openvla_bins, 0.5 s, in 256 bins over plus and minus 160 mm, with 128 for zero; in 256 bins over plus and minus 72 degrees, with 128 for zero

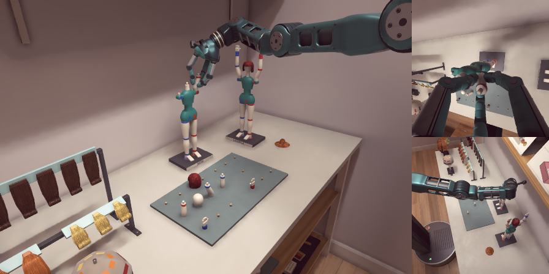R -34 -205 1066, -37 88 31, 89 25 37, 12, tips 0 -12 152, 13 8 151, -13 7 151. Base. Camera 596, -2 -90 -44

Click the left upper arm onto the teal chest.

128 118 123 128 128 128 0 128 128 128 128 128 128 128 129 128 128 128 128
